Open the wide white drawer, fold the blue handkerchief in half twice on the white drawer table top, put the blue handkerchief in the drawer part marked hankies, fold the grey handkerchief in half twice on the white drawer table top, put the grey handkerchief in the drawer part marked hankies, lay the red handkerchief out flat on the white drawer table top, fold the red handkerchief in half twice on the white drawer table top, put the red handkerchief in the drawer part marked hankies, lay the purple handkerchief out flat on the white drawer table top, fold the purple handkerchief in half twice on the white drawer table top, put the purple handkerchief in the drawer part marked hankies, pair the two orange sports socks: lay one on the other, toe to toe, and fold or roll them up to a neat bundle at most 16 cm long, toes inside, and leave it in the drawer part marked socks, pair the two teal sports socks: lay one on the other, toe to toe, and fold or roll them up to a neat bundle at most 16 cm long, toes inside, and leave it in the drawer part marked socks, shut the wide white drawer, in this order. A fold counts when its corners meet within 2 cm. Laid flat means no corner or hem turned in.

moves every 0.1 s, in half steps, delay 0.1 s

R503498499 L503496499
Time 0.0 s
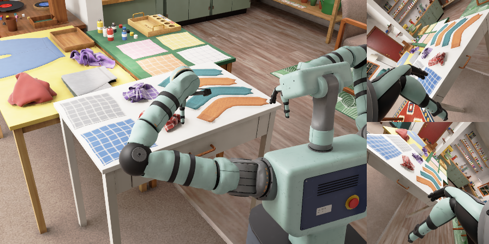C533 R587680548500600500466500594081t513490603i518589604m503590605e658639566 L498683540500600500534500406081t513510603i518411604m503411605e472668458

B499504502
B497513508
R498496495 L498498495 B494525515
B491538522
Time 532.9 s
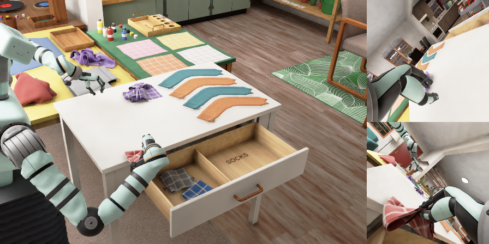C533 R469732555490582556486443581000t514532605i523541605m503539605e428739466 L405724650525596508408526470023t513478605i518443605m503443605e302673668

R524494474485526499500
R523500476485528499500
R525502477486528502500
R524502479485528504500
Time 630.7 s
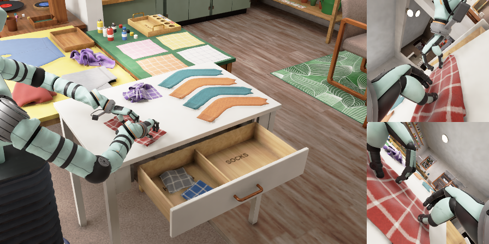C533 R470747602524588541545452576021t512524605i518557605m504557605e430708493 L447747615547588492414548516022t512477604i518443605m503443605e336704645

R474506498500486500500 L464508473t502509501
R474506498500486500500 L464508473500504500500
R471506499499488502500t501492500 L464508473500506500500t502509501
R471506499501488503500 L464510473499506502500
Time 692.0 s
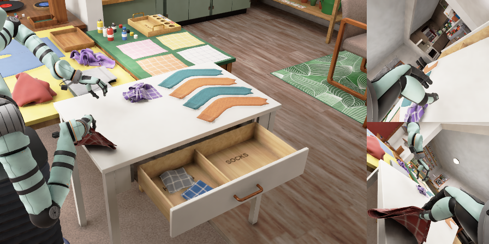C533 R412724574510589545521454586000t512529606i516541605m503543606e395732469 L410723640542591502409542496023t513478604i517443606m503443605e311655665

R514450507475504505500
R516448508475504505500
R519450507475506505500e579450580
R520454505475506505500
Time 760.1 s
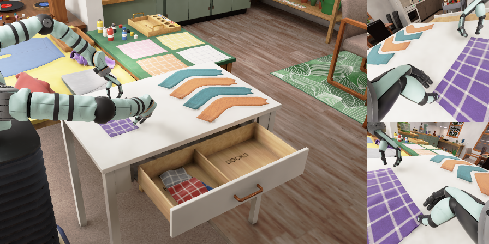C533 R453745620451586515548513587022t513522605i518557605m503557605e430675530 L418744674489591461403481483022t513478604i518443605m503443606e345651666

R496476498507500486500e494514513 L496480500508498488500e499520502
R495476497506500487500e496510509 L494480499508500488500e498518504
R493476496508500488500e497506510 L494480499508500488500
R493482496507500490500e496510513 L493486496506500492500
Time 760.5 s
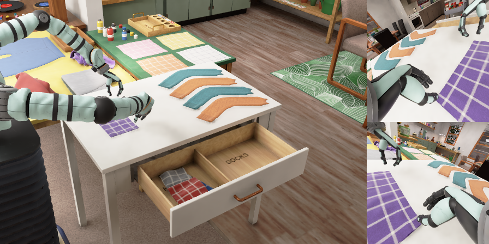C533 R454740621458589519549504587022t513522605i518557605m503557605e431673527 L419740674497594466402490482022t513478604i518443605m503443606e341647669

R495484497504500491500e494514517 L496488496504500493500
R493492496 L495494497
L495498497
hold
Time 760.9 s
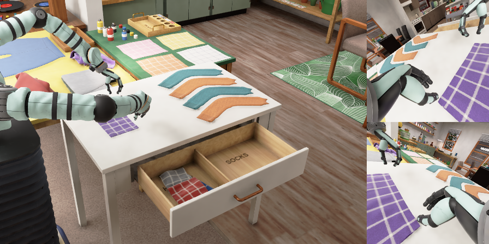C533 R454738621463590523549498587022t513522605i518557605m503557605e432670524 L419737674502595469402496481022t513478604i518443605m503443606e338646671

hold
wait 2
R495496497
R496496498
L494500499
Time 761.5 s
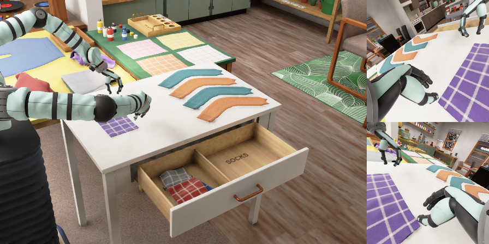C533 R454738621463590523549498587022t513522605i518557605m503557605e432670524 L419737674502595469402496481022t513478604i518443605m503443606e338646671

hold
hold
R483496498503494495500 L492500489504496497500
R473496500506486492500 L489500481506494496500
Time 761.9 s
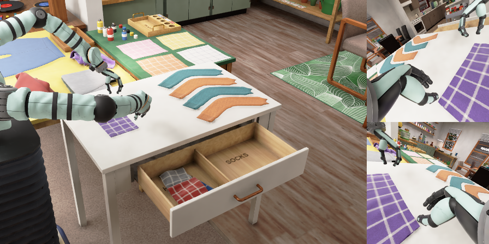C533 R454738621463590523549498587022t513522605i518557605m503557605e432670524 L419737674502595469402496481022t513478604i518443605m503443606e338646671

R464496500509480491500 L486500475510490494500
R458498499511474487500 L486502471513488493500
R458500499513472488500 L485502468513488493500
R460500500513472488500 L484502470513488493500
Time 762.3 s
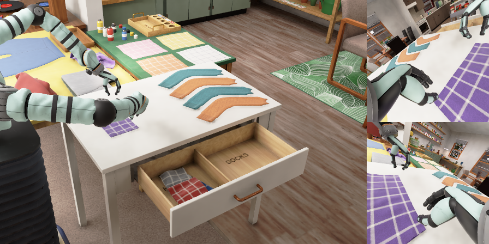C533 R448738621466591523535490593022t513522605i518557605m503557605e432674522 L418737670508597476403502475022t513478604i518443605m503443606e336642672

R462500501513472488500 L485502472513486491500
R463500502513472488500 L487504473513486491500
R464502500511472487500 L487504473513488493500e515526496
R467502499511472487500 L487504476513488493500e511534501
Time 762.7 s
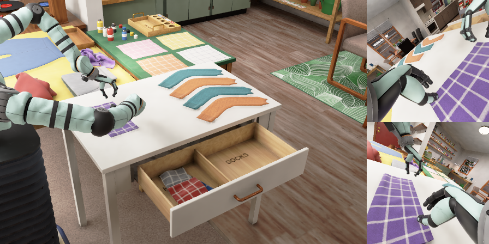C533 R440738622469592525513478597022t513522605i518557605m503557605e430681520 L416737664517598487407511466022t513478604i518443605m503443606e335641672

R469502500513472488500 L487506476513488493500e511536501
R471502499513472488500 L488506479513488493500e514538498
R474502498513472488500 L489508481513488491500e514542498
R479502498513472488500 L489506481513486491500e512544499
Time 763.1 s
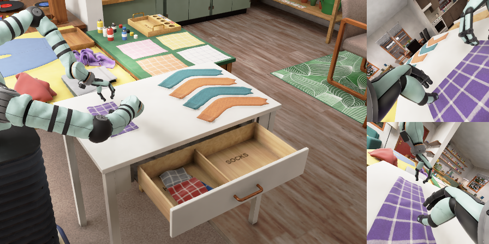C533 R434739623471592526489470595022t513522605i518557605m503557605e428688520 L414738660523597498411520459022t513478604i518443605m503443606e334646674

R479504498513472488500 L491508482513486491500
R480504499511472487500 L492508485513488491500
R483504498511474487500 L493508487513488493500
R486504497513474488500 L494508490513488493500
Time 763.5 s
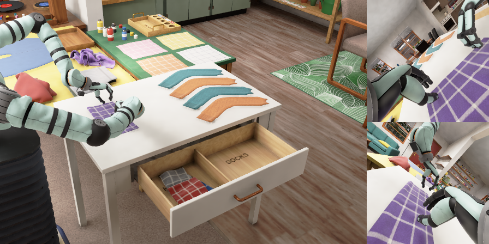C533 R430740623474592529464463585022t513522605i518557605m503557605e425693523 L413739657529595512418531452022t513478604i518443605m503443606e336655674

R490504497513472488500 L494508490513488491500e520544487
R493504496510474489500 L495510493513488491500e513552491
R493508496506484492500 L496514496507492495500e511544492
R495514497502494496500e480514544 L497520496
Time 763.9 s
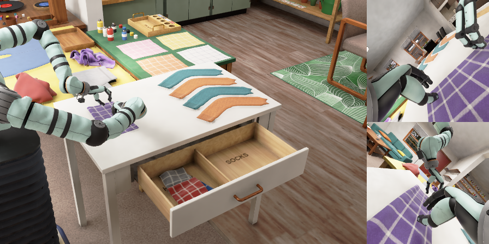C533 R429741623475591532447459574022t513522605i518557605m503557605e424695526 L412741656533592522424540449022t513478604i518443605m503443606e337661673

R496522496 L497524496
R496526496 L495528497
R496522496 L495524497
R496516496 L496518498
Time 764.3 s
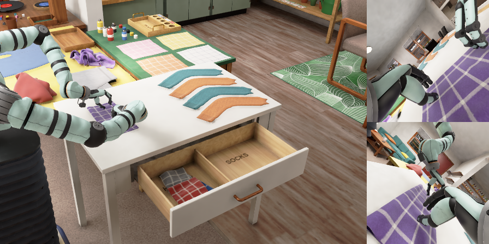C533 R429746623475591532444459572022t513522605i518557605m503557605e421699528 L412746656533591523425541448022t513478604i518443605m503443606e337666672

hold
hold
R496502498 Lt500502501
Lt499503501
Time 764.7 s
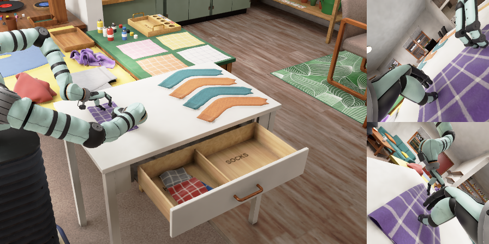C533 R429748623475591532444459572020t512524604i518557605m503557605e421700529 L412747656533591523425541448020t513476604i518443605m503443606e337668672

Rt500497500
Lt499504501
Rt500496501
Lt500505501
Rt500495501
R493502492500504500500 L501506498500504500500
R487502487500510500500 L504506497500510500500t500506501
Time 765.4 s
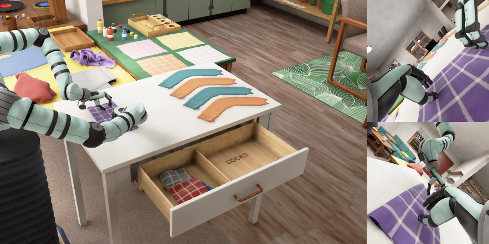C533 R429748623475591532444459572020t513524604i518557605m503557605e421700529 L412747656533591523425541448021t513476604i518443605m503443606e337668672

R481502479500516500500t501495501 L507506495502516501500
R479504476500520500500t502495501 L513506493502520501500e513494491
R476504477500522500500t502495501 L515506492500524500500t501506501e513492491
R476504477500522500500 L513506491500524500500e513496491
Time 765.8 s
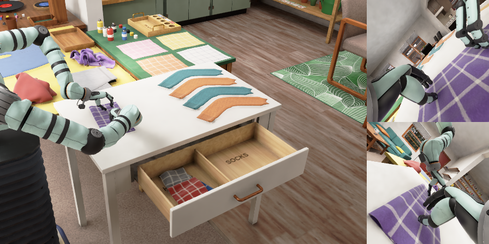C533 R426747620479591535452459578021t512523604i518557605m503557605e421701519 L415747655535591520419541457021t511477604i518443605m503443606e338666672

R477504479500520500500t502494501 L513506491500522500500t502506501e513500491
R476506481500520500500 L514506489498522499500e511504492
R473504482500522500500t502494501 L513506487498524499500t503506501e512506490
R473504482499520502500 L513506487500524500500e508514493
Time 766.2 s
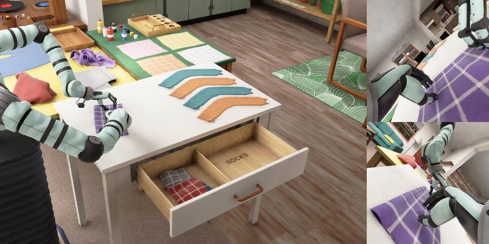C533 R421747616485591538465459584021t512523604i518557605m503557605e422701509 L418747653538591513413540471022t511478604i518443605m503443606e338663672

R472504484499520502500t503494502 L514506485500524500500e504524496
R470504485500520500500 L514508485500524500500t504506501
R465504485500520500500t503493502 L515508483500522500500t504506500
R462506486499520502500 L514508480498522499500
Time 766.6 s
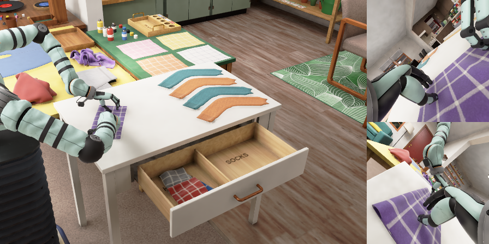C533 R416747612491591540480459589020t513524605i518557605m503557605e425695503 L422747650540592506409540489023t512478604i518443605m503443606e338664673

R463506488499520502500t502492501 L515506479498524499500
R467506490500520500500 L513506478501524498500
R472508493500522500500t502491501 L512504475501524498500
R472508493500522500500 L513504473498524499500t502505502
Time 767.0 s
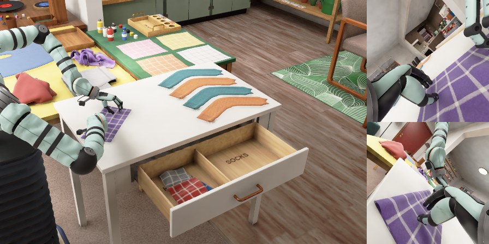C533 R412747611497591540492459591021t513523605i518557605m503557605e418706498 L425747646540591500409540503023t513479604i518443605m503443606e338665672

R472508493500522500500 L513504473498524499500
R474508494502522501500 L512504472498524499500t502504502
R474508494502520501500 L510504467498524499500
R475508496500520500500 L509504464499524497500t501504501
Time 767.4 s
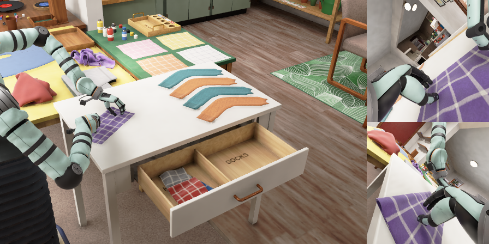C533 R407747609503591541507459591022t513523605i518557605m503557605e405719496 L429747641540591492410540519023t513479605i518443605m503443606e338668672

R477508497500522500500 L510502462499524497500
R476508499500522500500t502491500 L508502462500524500500
R476508499500520500500 L505502462500524500500
R478508500500520500500 L506502465501524498500
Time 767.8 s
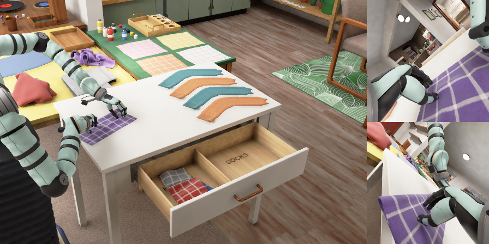C533 R403747609510591539523459589022t513522604i518557605m503557605e389730497 L432747633537592484416540536022t513478605i518443605m503443606e336678671

R479508501500522500500 L505502467501522498500e491596469
R479508501500520500500t502492502 L502504465501520498500
R484506501501516498500 L499504470500516500500
R489506499501512498500 L498504477498512499500
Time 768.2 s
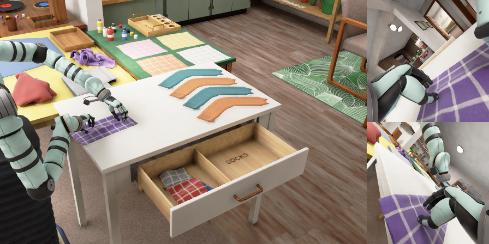C533 R400747609515591537534460585023t513522604i518557605m503557605e379735500 L433747628535591479422540548022t513478605i518443605m503443606e334687669

R494508499500506500500 L499502484
Rt503492501 L498504490500502500500
hold
Rt503493501
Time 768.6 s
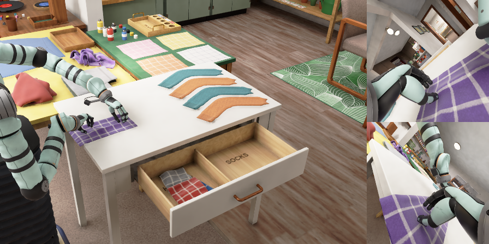C533 R399747609518591537539459583023t512522604i518557605m503557605e374736501 L433747626533591477425541552022t513478605i518443605m503443606e335690667

L496502494501500498500
Lt501505501
hold
R496504500 L496500496
R496492500 L496488496
R496476498 L496472494t501505500
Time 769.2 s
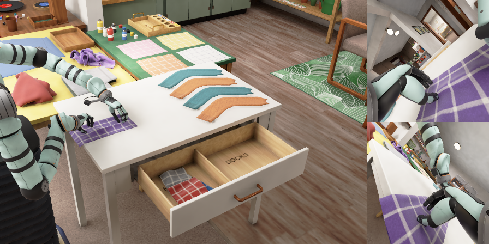C533 R399747609518591536539460583024t514520605i518557605m503557605e374736501 L433747626533591477425541552023t513479605i518443605m503443606e334690667

R496464498t500499501e528494521 L496460494t500501500
R496464498t498505500e530492521 L496458496t499497499
R496478498t498506499 L494474495
Rt498505499 Lt499497500
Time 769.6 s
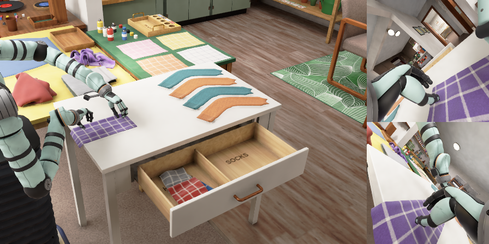C533 R399740609518591537539459583026t514518606i518557605m503557605e376736503 L434740626534591477425541552025t513481605i518443605m503443606e335684670

Lt500498500
hold
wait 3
R496504498
hold
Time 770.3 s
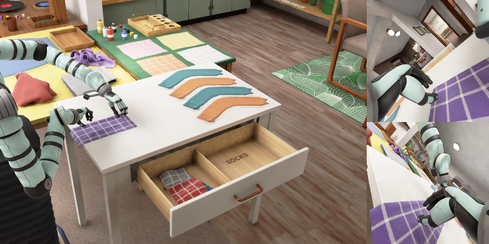C533 R399739609518591537539459583023t513522605i518557605m503557605e376736503 L433740626534591476425541552023t513478605i518443605m503443606e335683670

hold
hold
R494502490504498500500t500495500i500506500m500505500 L476494495499498497500t500505500i500495500m500495500
R492502480508494497500t500489500i500511500m500511500 L453490495499496493500t500511500i500489500m500489500
R489502472511492496500t500486500i500514500m500514500 L431486490496492489500t500514500i500486500m500486500
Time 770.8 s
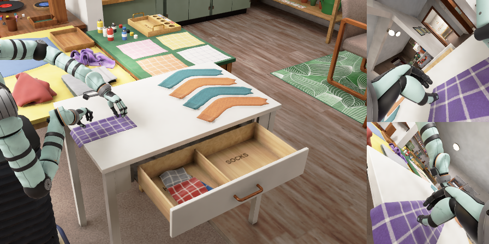C533 R398740609517591538538458582024t513521605i518558605m503558605e376736502 L432739626534591476425542552024t513479605i518442605m503442606e333683671

R487500467513490496500 L417484483494492486500
R487500464515490496500 L413486477494490486500
R488500465515490496500 L416490476494490486500e466486519
R492500467516488495500 L419494471493490487500
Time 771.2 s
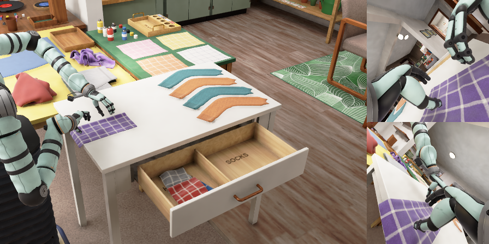C533 R396739603517586548531449580051t512508605i518571605m503571605e376734490 L416737625545586476426551544051t513492605i518429606m503429606e324673679

R493502470516488495500 L419498466493490487500
R495500470516488495500 L420500458492490485500
R494498472518488496500 L419504451493488483500e462552499
R495498473518488496500 L422506446493488483500e468556493
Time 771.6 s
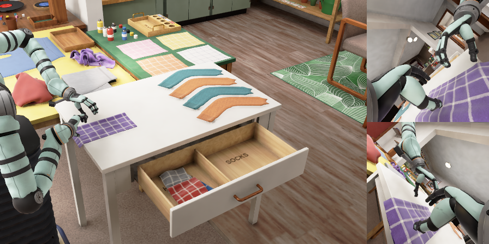C533 R395738596515578561521438575052t513507605i518572605m503572605e377728476 L397736618557579476429562534052t513493605i518428605m503428606e311678682

R495498473518488496500 L428508446491490482500e470562489
R495504469515488496500 L437512460492490485500
R496512462515488496500 L446516478494490486500
R495522460513490496500 L453524495493492487500
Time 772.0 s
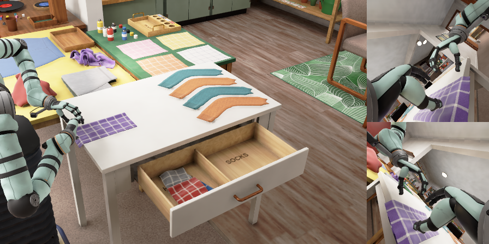C533 R394737590512570570513429569052t513507605i518572605m503572605e378724469 L384737610567571477434570525052t513493605i518428605m503428606e304688681

R494532463511492496500 L462532505495494488500
R493536479507496499500 L477536506
R496538494 L493536501
R499538502 L501538498e521516490
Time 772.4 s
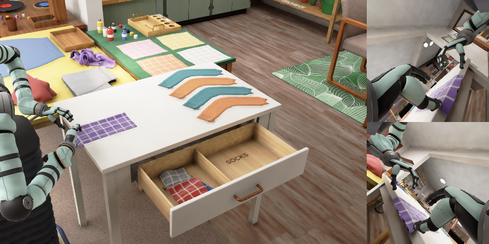C533 R393743584510564576508423564052t513507605i518572605m503572605e375721463 L376743610573565478438576520052t513493605i518428605m503428606e296695679

R498538504 L504536497e523516489
R498530504 L504530496500500500500e519514489
R498522504 L504520497e518510491
L501512498
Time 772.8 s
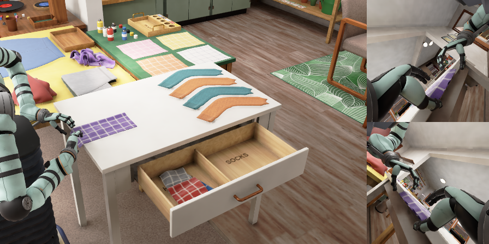C533 R394750585509564576508423563052t513507605i518572605m503572605e373723465 L378750610573564478439576519052t513493605i518428605m503428606e298699676

hold
R498502499
hold
R497502501
R499500511
